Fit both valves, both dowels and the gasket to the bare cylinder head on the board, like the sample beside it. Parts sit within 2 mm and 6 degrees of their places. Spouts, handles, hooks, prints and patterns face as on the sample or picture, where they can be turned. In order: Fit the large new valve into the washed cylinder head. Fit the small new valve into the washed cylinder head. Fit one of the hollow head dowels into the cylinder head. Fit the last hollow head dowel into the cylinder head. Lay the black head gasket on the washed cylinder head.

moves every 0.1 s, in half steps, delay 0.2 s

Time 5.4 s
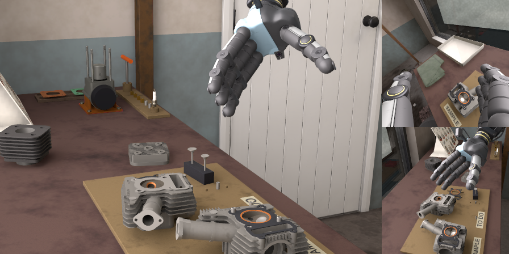C517 R535545488494550414411537527152t500408676i530590678m500590678r470590678e607417556

hold
Ri500503499r500503499
Ri500513494r500513494
Ri500521490r500521490
Ri500528482r500528482
Ri500521485r500521485
Ri500512490r500512490
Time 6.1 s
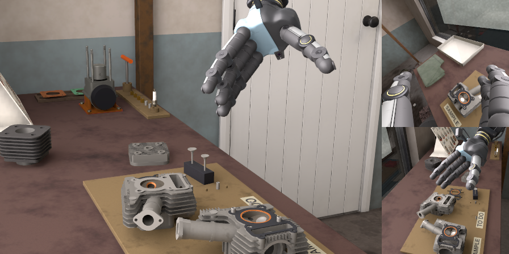C517 R535545488494550414411537527152t500408676i530611668m500590678r470611668e607417556

hold
Ri500508494r500508494
Ri500507494r500507494
R495500515503500501500t500504500m500497500
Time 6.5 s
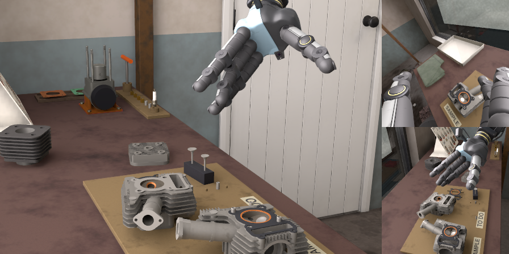C517 R535545488494550414411537527152t500407676i530619662m500590678r470619662e607417556

R488500535505498502500t500507500i500503497m500493500r500503497
R481500561508496503500t500510500m500490500
R473502584511496506500t500511500m500489500
R468504597516494509500t500510499m500489499
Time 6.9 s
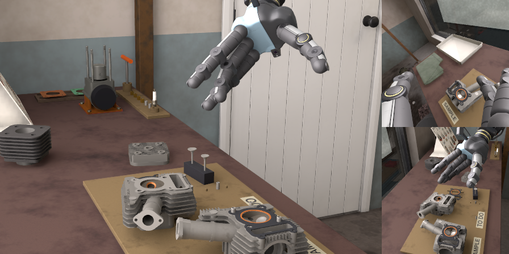C517 R533545495495553416410534527146t500414676i530624657m500583679r470624657e607417558

R468504597521492509500t500508499m500489499
R469506594523490510500t500507499m500490499
R470506592529488512500t500506500m500490500
R468508588533484513500t500507500m500489500
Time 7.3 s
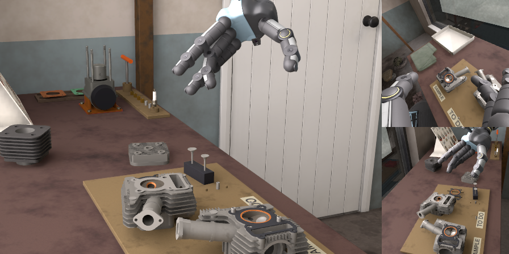C517 R527546514495563422407526527124t500424676i530625657m500571678r470625657e608417560

R469508585536482514500t500507500m500494500
R470510581538480513500t500508500m500494500
R472512580540480514500t500509500m500496500
R471514578539478512500t500509500
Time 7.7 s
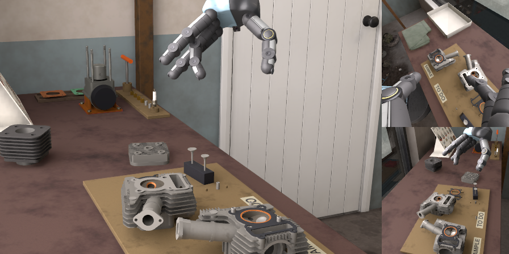C517 R520549536497581441402509518105t500432676i530625657m500560678r470625657e608417560

R473516578540478510500t500500501i500499501m500494500r500499501
R472518580540478508500t500506501i500494505m500483500r500494505
R472522580537476507500t500499500i500501500m500500501r500501500
R472528580535478506500t500504499i500501499m500504500r500501499
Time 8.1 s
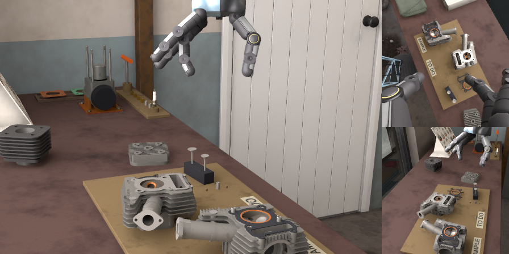C517 R515552551498593462400500506095t500437676i530624657m500556678r470624657e607417559

R469534584532480504500t500503499
R470540581529482502500
R472550580524484501500
R476562570520488501500
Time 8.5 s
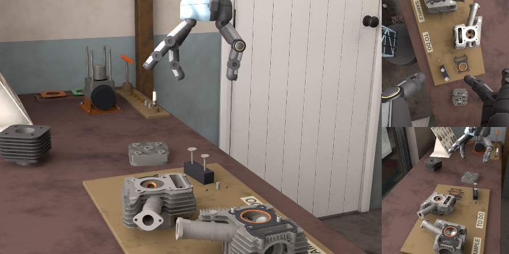C517 R508560572500599487401498488093t500440676i530624657m500556678r470624657e598422560

R482572557517490500500
R486568536513492501500
R493554514
R499530503
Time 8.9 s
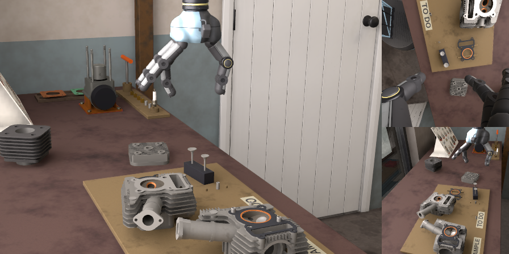C517 R504574585501600498402500480092t500441676i530624657m500557678r470624657e587428562

R502512499
hold
hold
R499500498m500499500
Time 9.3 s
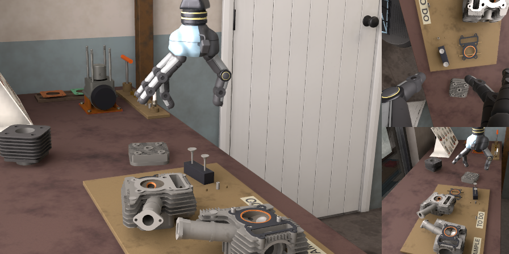C517 R504578586500600499402500480092t500441676i530624657m500557678r470624657e585430563

R500508500502500499500t500504500m500496500
R498516501t500508500m500492500
R498520501t500511499m500490499
R498522501t500511495m500488494
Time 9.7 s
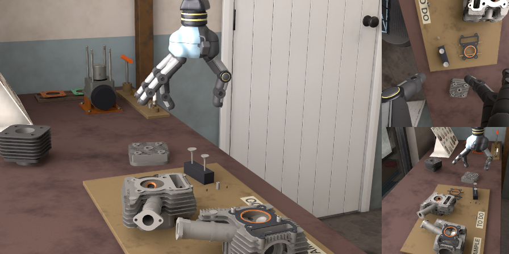C517 R504580586500600500402500480087t500444676i530624657m500554678r470624657e584431562

R500526500t500512490m500488489
R497532499t500511486m500489485
R498536501t500511486m500490488
R500540500t500508494m500499501
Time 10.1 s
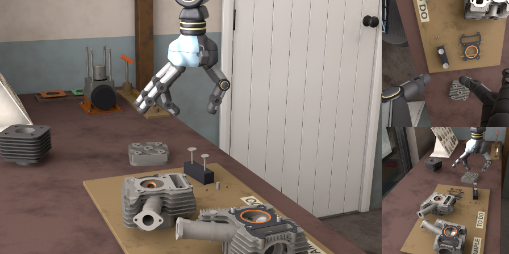C517 R504584586500600500402500480061t500456670i530624657m500540670r470624657e582433563

R500538500t500504501i500496504m500494501r500496504
R500536500t500495504i500501500m500499497r500501500
R500536500t500497499m500499494
R500534500t500500496m500501496
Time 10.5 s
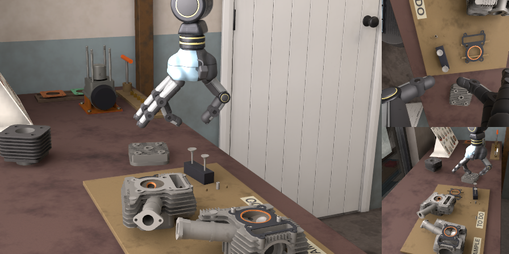C517 R503594586501600500402501480043t500465662i530623658m500532664r470623658e576438565

R500532500t500504496i500501499m500500499r500501499
R500528500t500503499i500499500m500491497r500499500
R500520500t500499500i500501499m500499500r500501499
R500516500m500499500
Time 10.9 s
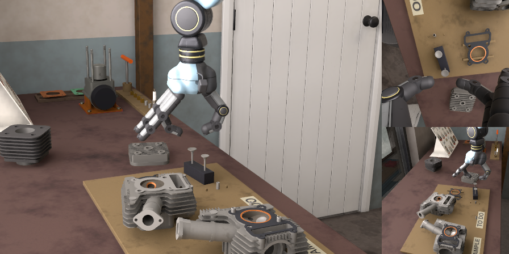C517 R503600586500600500402500480044t500465659i530623658m500533660r470623658e573440565

R500514500t500501499i500503497m500503501r500503497
R500512500i500504496r500504496
R500506500i500504496r500504496
Rm500501500
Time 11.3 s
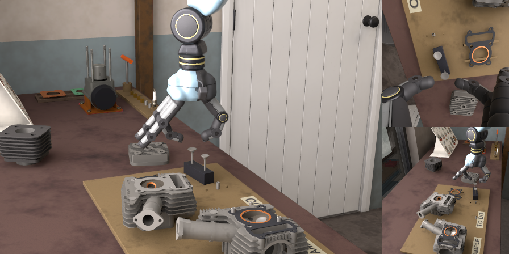C517 R503604586500600500402500480042t500465659i530621660m500530660r470621660e570443566

hold
hold
R501510502t500505500i500504497m500497500r500504497
R499518503t500506500m500495500
R499522503
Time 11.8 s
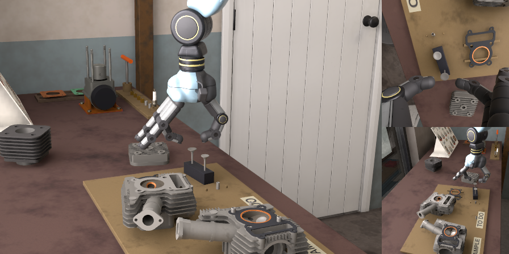C517 R503605586500600500402500480041t500466658i530622660m500531660r470622660e570444566

R500520500t500504500m500495500
R500514500t500503500m500495500
R500508500m500495500
R500504500t500503499m500495500
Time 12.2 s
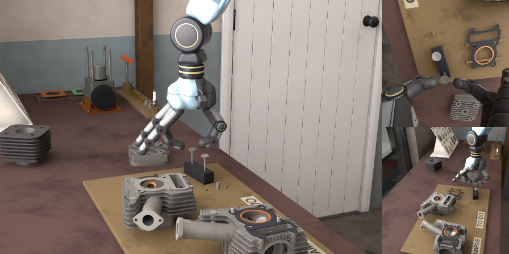C517 R503609586500600500402500480030t500472658i530625657m500525660r470625657e567446567

Rt500503499m500495500
Rt500504499m500495500
Rt500504500m500495500
Rt500504500m500495500
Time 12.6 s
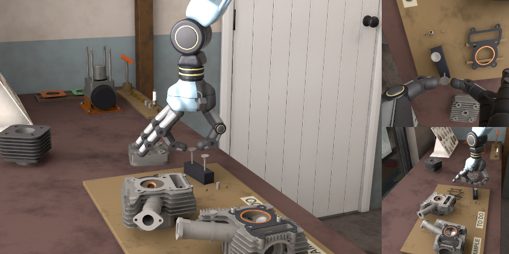C517 R503610586500600500402500480022t500474658i530625657m500520660r470625657e567447567

Rt500504500m500495500
Rt500504500m500495500
Rt500500499i500499501m500498499r500499501
Rt500502498i500495504m500496497r500495504
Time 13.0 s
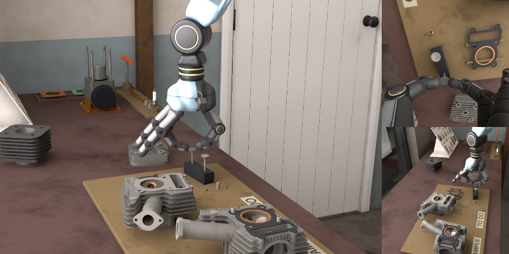C517 R503610586500600500402500480015t500478658i530625657m500516661r470625657e567446567

R500502500500498500500i500493506m500496497r500493506
Rt500503499i500493506m500495498r500493506
Rt500503499i500492506r500492506
R500498500t500504499i500492506m500495498r500492506
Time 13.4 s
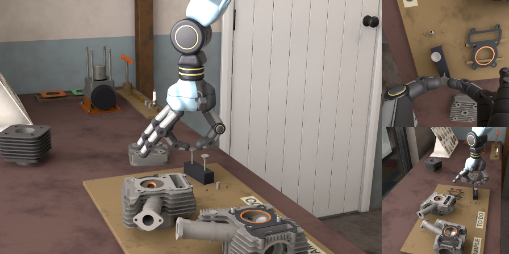C517 R503610586500600500402500479012t500478657i530619662m500514659r470619662e567446567

R500482500i500493505m500494498r500493505
R500464500t500505498i500492505m500493497r500492505
R500450500t500505498i500492505m500492496r500492505
R499444498t500506498i500492505m500491496r500492505
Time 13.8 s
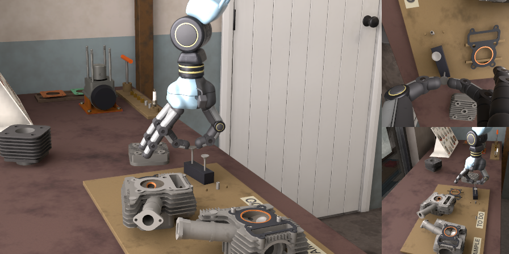C517 R503606586500600500402500479012t500479658i530610668m500514660r470610668e569444567

R494440485497500499500i500492505r500492505
R487438468495500498500
R476444445490500497500
R468456425486500497500
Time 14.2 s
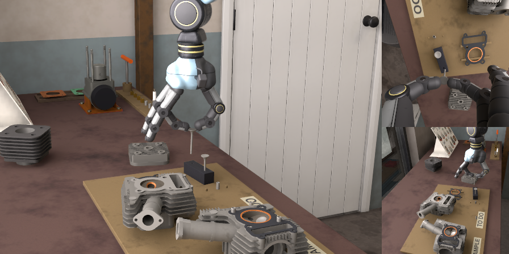C517 R502593583501600498402500479012t500479659i530601674m500514660r470601674e576438564

R464468415481498495500
R463478413478498494500t500506496i500499500r500498500
R464486415474500495500
R463490413472500494500
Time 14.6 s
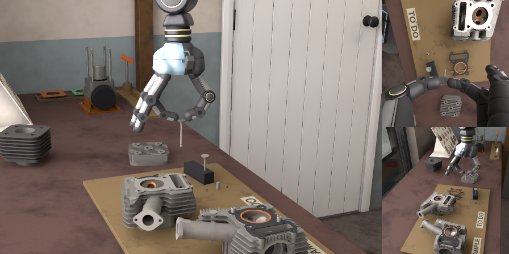C517 R494585565504599486403501478012t500479659i530599675m500514660r470599675e575438564

R465494413474498493500i500497501r500497501
R464500409476498494500
R466506408480500497500i500496501
R467512412484500498500
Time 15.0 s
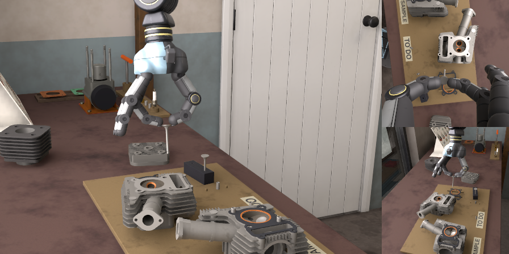C517 R486584545508595468403501477012t500479658i530597675m500514660r470596675e569444566

R476520430489500500500e471528481
R487528447494500500500e476522484
R496530467
R501530482
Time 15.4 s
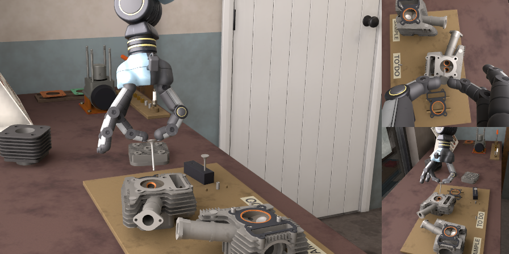C517 R481587531510592461403500476012t500479658i530594676m500514660r470595676e564449563

R503518492
hold
R501500502
hold
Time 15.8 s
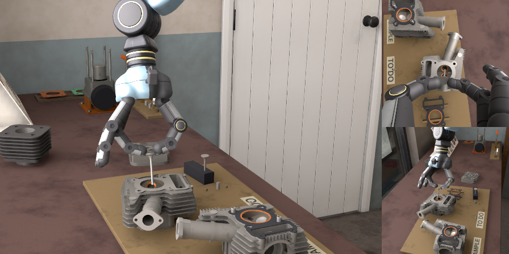C517 R481592527509591461403500477012t500479658i530594676m500514660r470595676e561452562

hold
hold
R500502500
R499506498499500498500
R500510496
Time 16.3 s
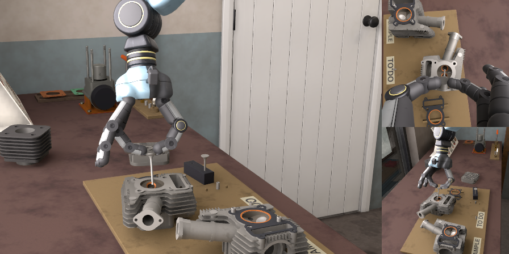C517 R481592527509591461403500477012t500479658i530594676m500514660r470595676e561452562

R500510496499498496500
R500510496
R500510496
R502510495
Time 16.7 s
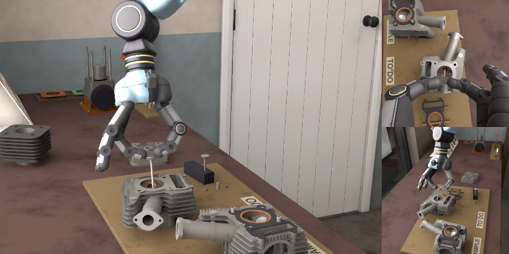C517 R481594526512591460403502476012t500479658i530594676m500514660r470595676e559454562

R503508497
R501510497
R500510496
R502510495
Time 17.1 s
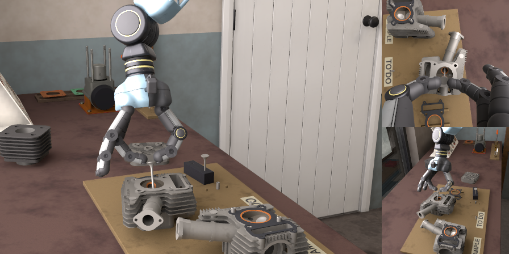C517 R481596525512591460403502476012t500479658i530594676m500514660r470595676e558455562

R502510495
R502510495
R500508496
R501508497
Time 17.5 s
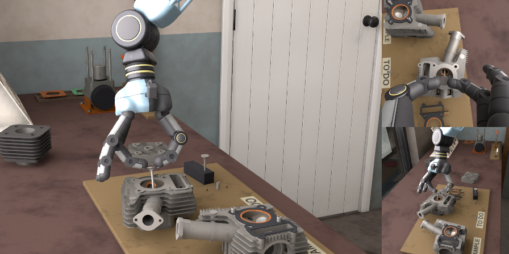C517 R482598524511591460403502476012t500479658i530594676m500514660r470595676e557456562

R501508497
R500510496
R502510495
R502510495
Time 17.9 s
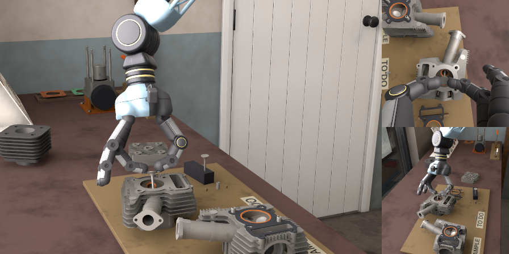C517 R482600523512591460403502476012t500479658i530594676m500514660r470595676e557457562

R500510496
R501510497
R503508497
R503508497
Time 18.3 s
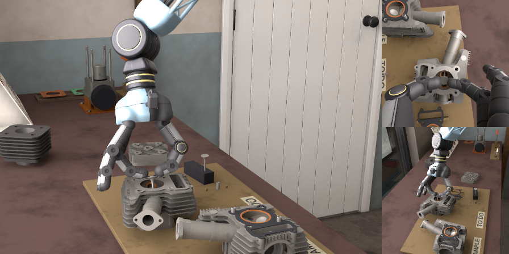C517 R482603522512591460403502476012t500479658i530594676m500514660r470595676e555459562

R500510496
R501508497
R502504499
hold
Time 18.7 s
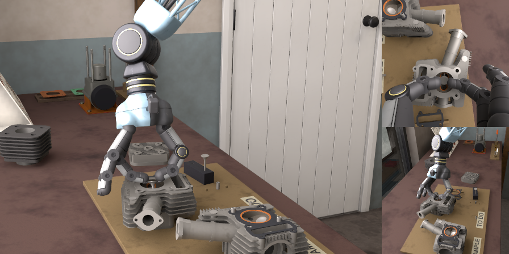C517 R482605521512591460403502476012t500479658i530594676m500514660r470595676e555459561

hold
Rt500503498m500495498
Rt500501500m500499500
R500500500500502500500t500499500m500501500
hold
Rt500498500m500502500
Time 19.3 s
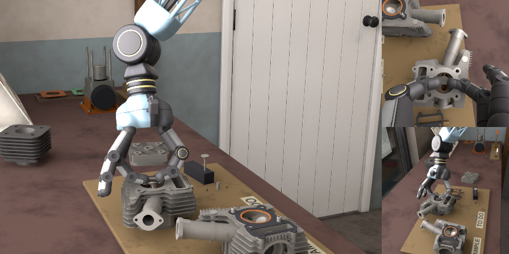C517 R482605521511591460403501476012t500479659i530594676m500514660r470595676e555460561

R500498500t500498500i500502499m500502500r500502499
Rt500496500i500504498m500505500r500504498
Rt500498500i500513493m500505500r500514493
Rt500500499i500516491r500517491
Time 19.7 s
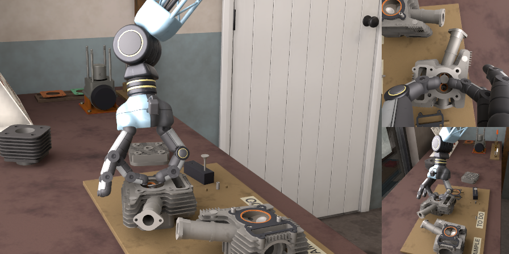C517 R482605521511591460403501477015t500477658i530595676m500516660r470596675e555459561

R500490504i500521488m500503500r500516490
R499474513502498499500t500497500i500514491m500505500r500516489
R504464531504498500500t500493500i500511492m500508500r500512490
R516462552505500502500t500490501i500507494m500510499r500509493
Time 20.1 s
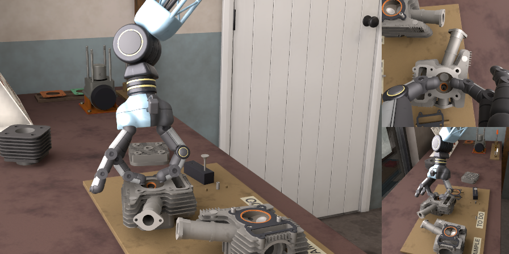C517 R482604522511591460403502477021t500476658i530610667m500520660r470611667e555459561

R530466570510500503500i500506495m500508500r500503497
R540474579514500503500i500504497r500505496
R545486579521502504500t500498500i500502498m500502500
R546494578526502505500r500503497
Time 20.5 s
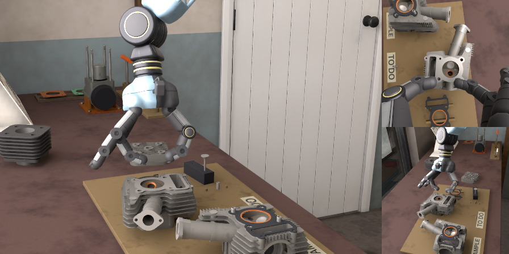C517 R487596534510593465403501476039t500468658i530623658m500530660r470622660e563449564

R548496578526502507500r500501499
R546500578526502507500
R546506578526502507500
R548512578524500506500
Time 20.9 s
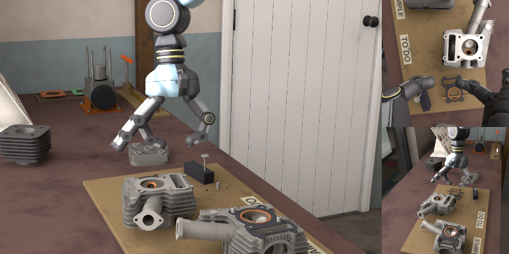C517 R496595550505598480402501478042t500466658i530624657m500531660r470625657e570442561

R547518574519500503500
R542522567514500503500
R531526550509500501500
R517528527506500500500
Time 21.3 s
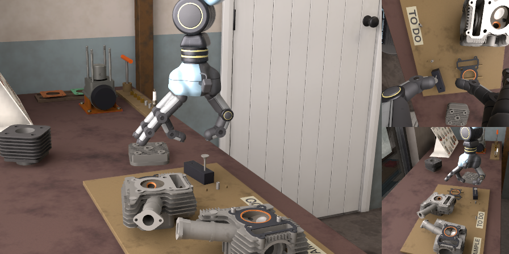C517 R506597567501600495402500479042t500466658i530624657m500531660r470625657e575437558

R507522512
R501510502
hold
hold
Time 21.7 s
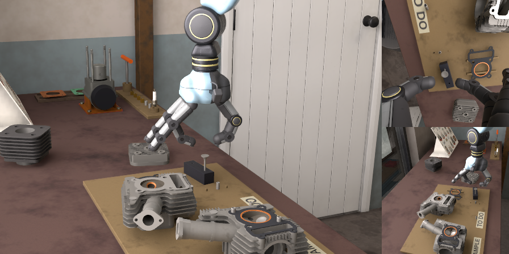C517 R510602574500600500402500479042t500466658i530624657m500531660r470625657e574438559

R499512498t500505500m500497500
R502524499t500506500m500495500
R502530499
R500526500t500504500m500495500
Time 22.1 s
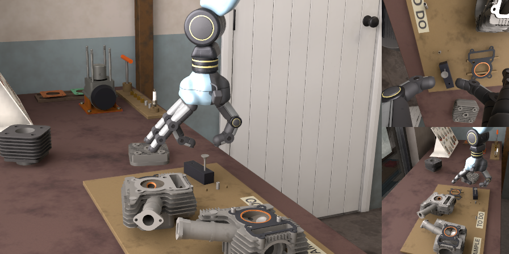C517 R510604574500600500402500479041t500467658i530624657m500531660r470625657e573439559

R500518500t500503500m500495500
R500512500m500495500
Rt500503499m500495500
Rt500503499m500495500
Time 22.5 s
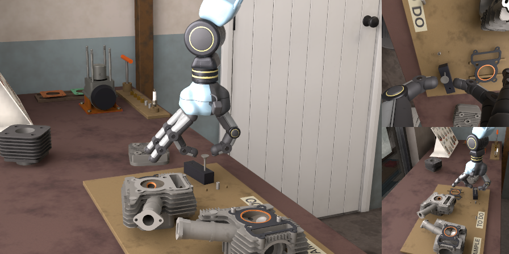C517 R510609574500600500402500479029t500472658i530624657m500525660r470625657e570442560

Rt500504499m500495500
Rm500495500
Rt500504500m500495500
Rt500504500m500495500
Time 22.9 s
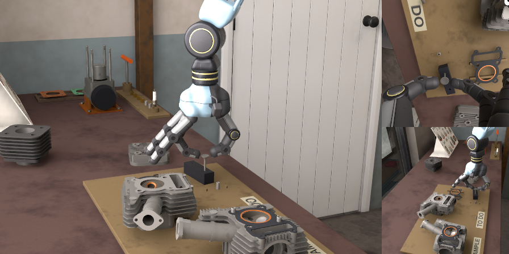C517 R510610574500600500402500479021t500475658i530624657m500519660r470625657e569442560

Rt500504500m500495500
Rt500504500m500495500
Rt500500499i500500501m500498498r500499501
Rt500502499i500497503m500496497r500496504
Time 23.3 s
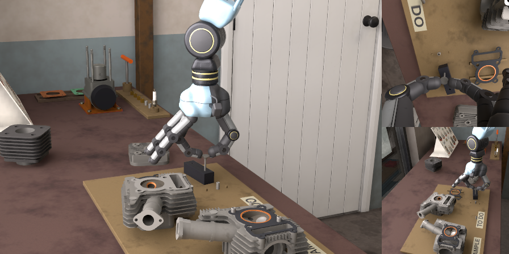C517 R510610574500600500402500479012t500479658i530624657m500514661r470625657e569442560

R500500500t500501498i500494505r500494505
R500480500t500503499i500493506m500496499r500494505
R500460500t500504499i500492506m500495499r500495504
R500446500t500504498i500492506m500494498r500498502
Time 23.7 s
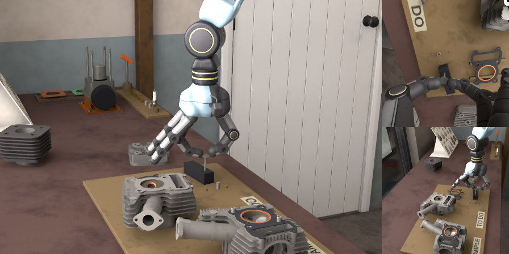C517 R510609574500600500402500479010t500479658i530621660m500513659r470620662e570441560

R499442496t500505498i500492506m500493497r500498501
R492440480503500501500t500506497i500492505m500492496r500498501
R484440459507500501500i500492505m500491496r500497502
R474450435512500502500i500492505r500492505
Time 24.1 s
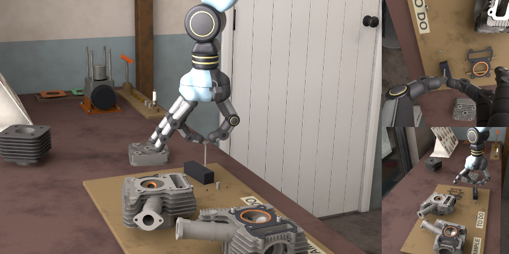C517 R510599574500600500402500479009t500480658i530613666m500513660r470614666e576436558

R468464420513498501500i500492505r500492505
R463474412519498503500i500492505m500491495r500492505e502498430
R462480405522498506500i500493503r500493504e500502440
R460484404525498507500e492510441
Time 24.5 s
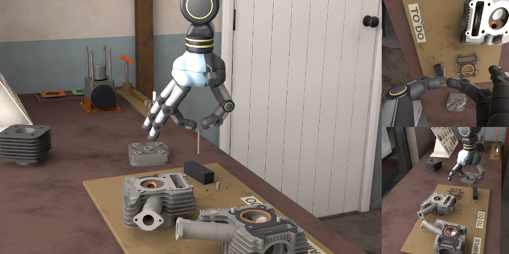C517 R504588559498600509402500479009t500480658i530603673m500512660r470606671e580431542

R461490403526498507500e484518439
R458496400526498505500i500497501r500497501e478526429
R459500402524498506500e477532416
R458504405517498506500r500497501e478536418
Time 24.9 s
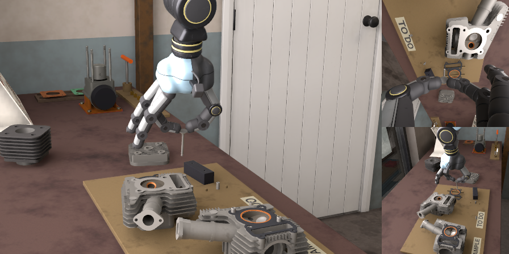C517 R495584539494596527403500478009t500480658i530597675m500512660r470601674e577435529

R460510410512498504500r500496502
R467518438508500503500
R477524464505500502500
R487528490
